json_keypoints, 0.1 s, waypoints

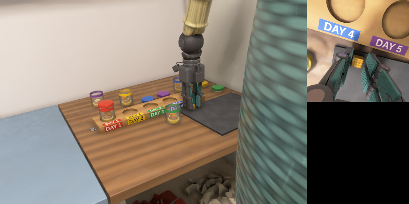R 678 -333 34, 0 0 -100, -15 -99 0, 28. Base. Camera 16 326 447, 74 -54 -40, -61 -79 -8
{"arm": {"points": [677.4, -332.7, 153.9, 681.3, -309.3, 33.9, 674.3, -356.9, 34.0]}, "base": [0.0, 0.0, 0.000]}

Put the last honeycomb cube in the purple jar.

{"arm": {"points": [676.0, -332.5, 148.4, 680.9, -309.1, 28.4, 673.6, -356.7, 28.5]}, "base": [-0.4, 0.0, 0.000]}
